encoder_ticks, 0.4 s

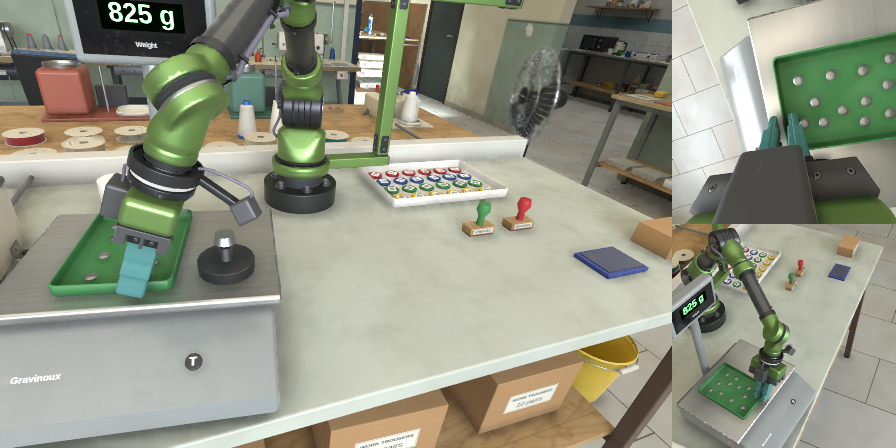R joints 19 36 -14 83 -31 65 59, 418 -307 126, -6 -35 -94, -99 16 0, 15. Camera 821 -233 412, -81 33 -49, 34 94 7
2261,2459,1887,2991,1694,2783,2720,15

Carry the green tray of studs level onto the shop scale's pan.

2260,2453,1886,2986,1691,2796,2713,16
